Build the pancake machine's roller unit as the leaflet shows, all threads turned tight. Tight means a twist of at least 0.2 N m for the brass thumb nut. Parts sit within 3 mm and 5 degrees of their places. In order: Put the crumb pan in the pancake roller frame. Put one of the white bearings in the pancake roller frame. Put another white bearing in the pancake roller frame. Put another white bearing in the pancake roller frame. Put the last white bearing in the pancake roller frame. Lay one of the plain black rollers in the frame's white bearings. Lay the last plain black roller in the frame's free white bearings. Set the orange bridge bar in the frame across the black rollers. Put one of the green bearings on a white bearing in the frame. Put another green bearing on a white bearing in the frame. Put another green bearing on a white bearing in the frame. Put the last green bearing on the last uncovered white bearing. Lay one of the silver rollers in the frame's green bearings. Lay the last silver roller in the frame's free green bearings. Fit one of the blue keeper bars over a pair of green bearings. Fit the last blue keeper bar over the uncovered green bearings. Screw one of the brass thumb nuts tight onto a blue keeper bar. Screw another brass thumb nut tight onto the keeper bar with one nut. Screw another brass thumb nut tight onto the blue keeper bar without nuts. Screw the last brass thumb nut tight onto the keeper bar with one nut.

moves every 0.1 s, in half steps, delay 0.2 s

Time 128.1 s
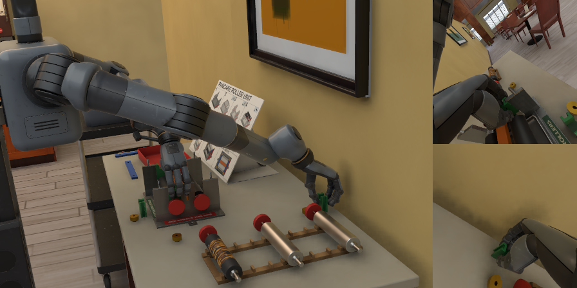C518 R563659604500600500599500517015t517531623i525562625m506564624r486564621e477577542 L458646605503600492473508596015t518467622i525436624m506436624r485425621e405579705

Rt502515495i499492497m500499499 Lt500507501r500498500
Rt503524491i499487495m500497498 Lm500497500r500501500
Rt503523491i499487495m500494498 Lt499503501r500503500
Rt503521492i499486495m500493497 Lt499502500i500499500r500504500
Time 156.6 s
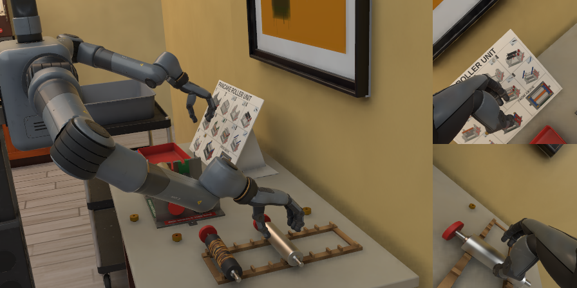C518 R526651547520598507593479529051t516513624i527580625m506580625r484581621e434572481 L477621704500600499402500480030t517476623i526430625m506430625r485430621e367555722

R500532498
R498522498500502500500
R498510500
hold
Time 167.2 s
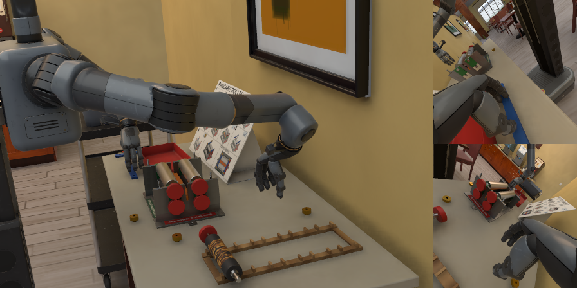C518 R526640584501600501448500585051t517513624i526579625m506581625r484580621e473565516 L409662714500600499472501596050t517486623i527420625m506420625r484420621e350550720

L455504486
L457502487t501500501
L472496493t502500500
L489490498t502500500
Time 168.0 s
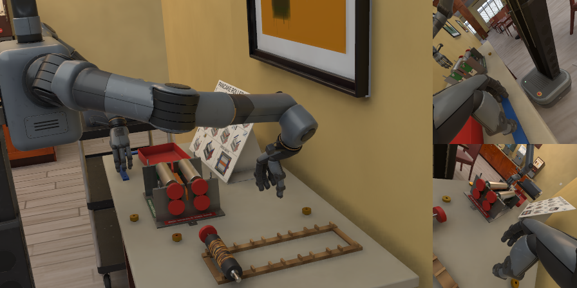C518 R526640584501600501448500585051t517513624i526579625m506581625r484580621e473565516 L399661712500600499472501596050t517487624i527420625m506420625r484420621e345544718

hold
hold
L500490500
L500480500
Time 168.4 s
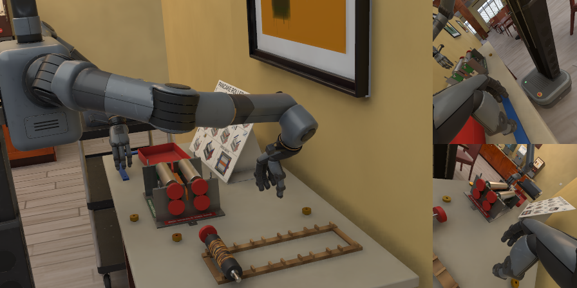C518 R526640584501600501448500585051t517513624i526579625m506581625r484580621e473565516 L399659711500600499472501596050t517487624i527420625m506420625r484420621e345543718

L500476500
L500478500
L500488500
L500496500
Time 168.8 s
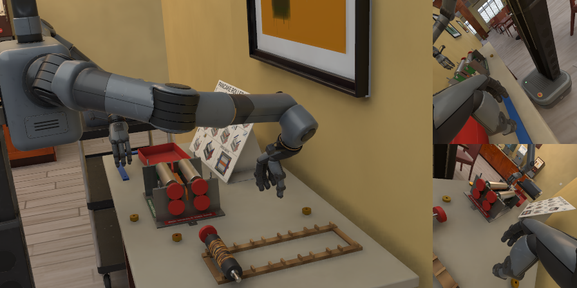C518 R526640584501600501448500585051t517513624i526579625m506581625r484580621e473565516 L399656711500600499472501596050t517487624i527420625m506420625r484420621e344540717

hold
hold
hold
Lt500503500i500496501m500505498r500501500
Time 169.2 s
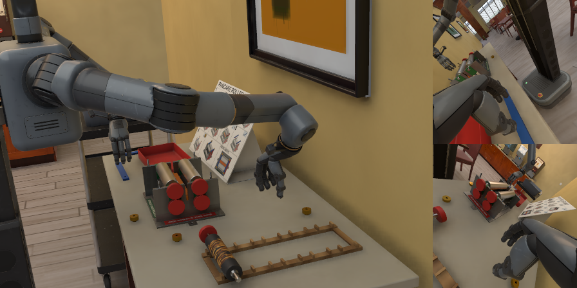C518 R526640584501600501448500585051t517513624i526579625m506581625r484580621e473565516 L399654711500600499472501596050t517487624i527420625m506420625r484420621e344539717

Lt500511500i501488501m500521488r501514495
Lt500519500i502480500m500533470r503533478
Lt501522498i502480498m500528462r502535459
Lm500514468r501521457
Lt500508498m500502483r500508473
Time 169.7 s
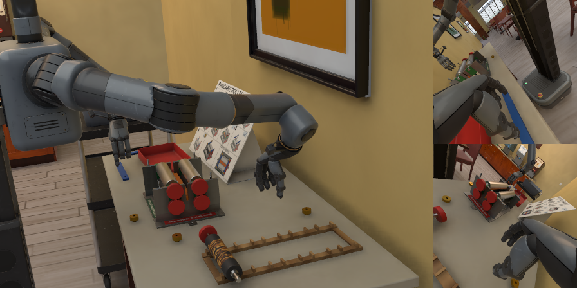C518 R526640584501600501448500585051t517513624i526579625m506581625r484580621e473565516 L399654711500600499472501596060t516502625i528402626m506449603r487446606e344539717

Lt500503499m500501491
Lm500500495r500501494
L500500500500502500500t500496501i500503501
L500502500500508500500t500491502i499508501m500500499r500499497
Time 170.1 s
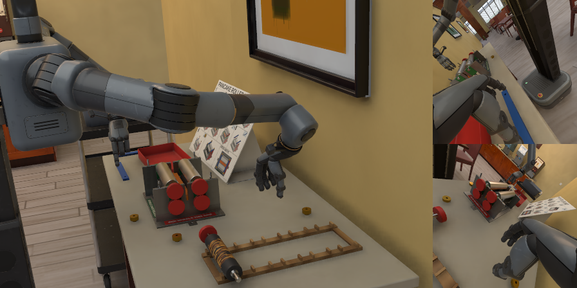C518 R526640584501600501448500585051t517513624i526579625m506581625r484580621e473565516 L399654711500600499472501596071t517513622i529395624m506456577r487461571e344539717

L500502500500518500500t500486502i499511501
L502504500500534500500t500488501i499512499
L504506499500548500500i499511494
L504506499500562500500i499512488
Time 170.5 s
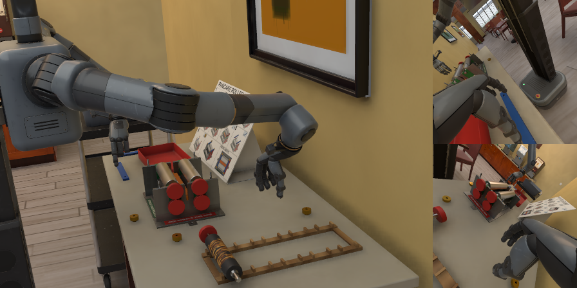C518 R526640584501600501448500585051t517513624i526579625m506581625r484580621e473565516 L399654711500600499482501598056t517503624i528405625m506456575r487460567e344540717

L504506497500570500500i500511485e528532511
L502508498500572500500t499499496i499510490
R500500500 L504508497500572500500t500494491i499509496
L504508497500572500500t500489484i500503499
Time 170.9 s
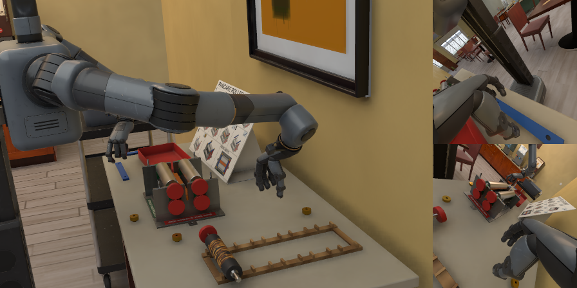C518 R526640584501600501448500585051t517513624i526579625m506581625r484580621e473565516 L400656711500600499530501595041t517497624i527422611m506456575r487460567e349547719

L504508499502572500500t501490487i500503500
L502510498502566500500t500491492
L502512498500556500500t500499501i500503500
L502518498500536500500t500494498i499508497m500500498r500500498e514516502
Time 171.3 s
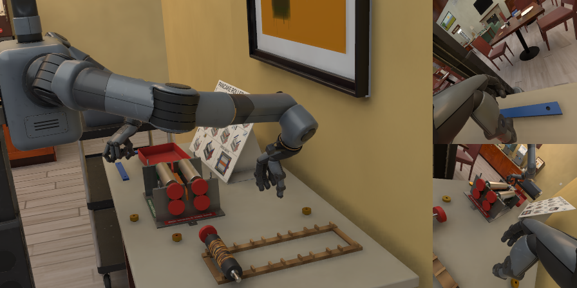C518 R526640584501600501448500585051t517513624i526579625m506581625r484580621e473565516 L401658711500600499576500565026t518485609i526428609m506456575r487460567e354553721

L500524500500518500500t500496499i500500499m500501500r500501500e514510502
L498516500t501493497i500504499m500500499r500500499e508508501
Lt500499500i501496502m500500501r500500501
hold
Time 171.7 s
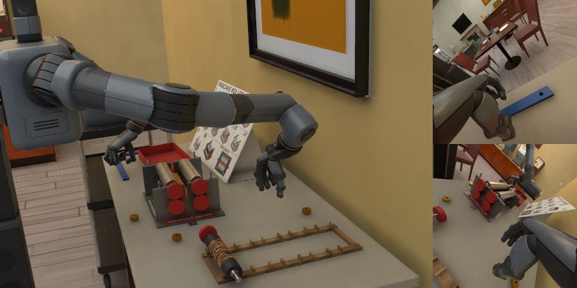C518 R526640584501600501448500585051t517513624i526579625m506581625r484580621e473565516 L401662711500600499589501545018t518479608i526432607m506456574r487460566e358557721

L500500500
hold
hold
L500512500
L498526498
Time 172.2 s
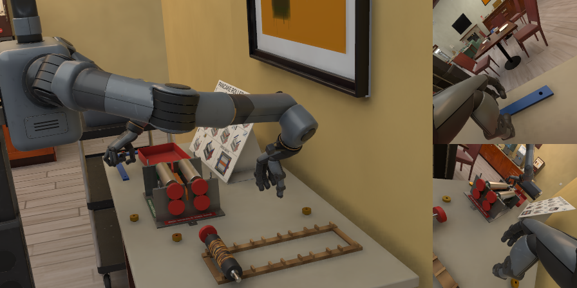C518 R526640584501600501448500585051t517513624i526579625m506581625r484580621e473565516 L401662711500600499589501546019t518478608i526430609m506456575r487460567e358558721

L498528498
L498524500
L498514500
hold
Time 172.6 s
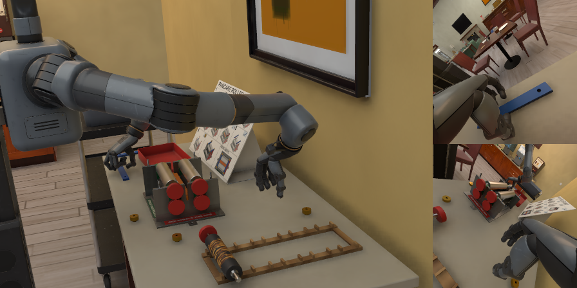C518 R526640584501600501448500585051t517513624i526579625m506581625r484580621e473565516 L401666711500600499589501546019t518478608i526430609m506456575r487460567e359561721

L500500500
hold
Lt500497500i500503500
Lt499491500i499509500
Lt500497499i500501499
Lt500497498i500502498m500500499r500500499
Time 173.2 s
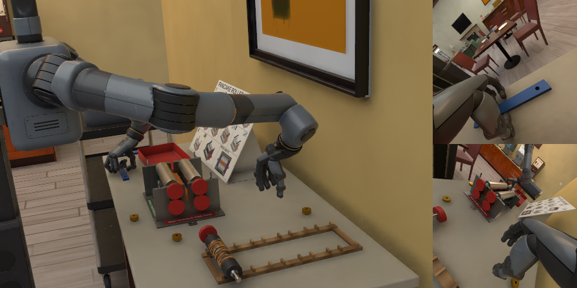C518 R526640584501600501448500585051t517513624i526579625m506581625r484580621e473565516 L400668711500600499589501546018t518478608i526430609m506456575r487460567e360562721

Lt500500499i499504500m500501500r500499500
Lt500499501i500504501m500500501r500500501
Lt500498501i500504501m500500501r500500501
Lt500501500i500501500
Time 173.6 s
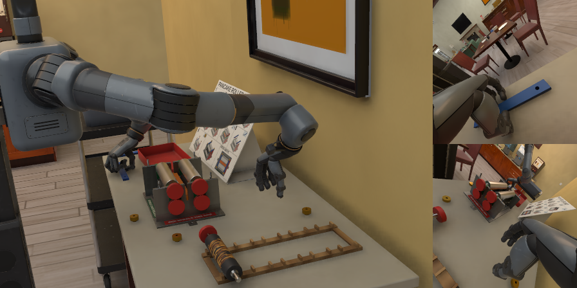C518 R526640584501600501448500585051t517513624i526579625m506581625r484580621e473565516 L401668711500600499589501546010t517472607i526435608m506456575r487460566e360562721

Lt501498499i500503498m500500498r500500498
Lt501495498i500505497m500500497r500500497
L500500500t501493498i500506497m500500497r500500497
L500492500m500500497r500500497
